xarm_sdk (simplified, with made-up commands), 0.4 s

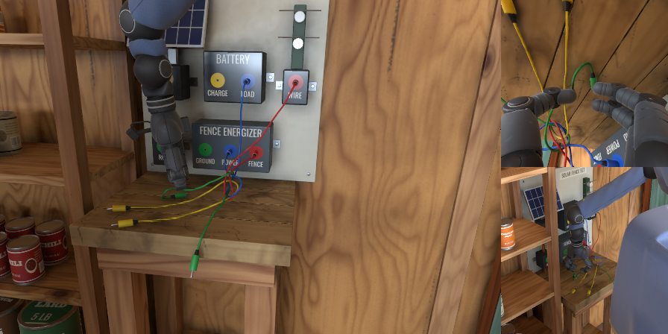R 741 61 816, 16 -9 -98, 69 72 5, 24, tips 0 -24 158, 15 22 160, -15 22 160. Camera 160 -465 1093, 83 48 -29, 50 -86 2
arm.set_servo_cartesian([741.0, 60.6, 816.3, 176.9, 10.3, 135.4])
arm.set_gripper_position(132)
arm.move_thumb(0.0, -24.0, 158.4)
arm.move_index(15.2, 22.0, 160.3)
arm.move_middle(-15.2, 22.3, 160.2)

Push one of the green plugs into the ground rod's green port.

arm.set_servo_cartesian([749.8, 77.4, 815.3, 175.5, 12.4, 147.6])
arm.set_gripper_position(134)
arm.move_thumb(0.0, -24.0, 158.5)
arm.move_index(15.2, 22.7, 160.5)
arm.move_middle(-15.2, 22.2, 160.3)
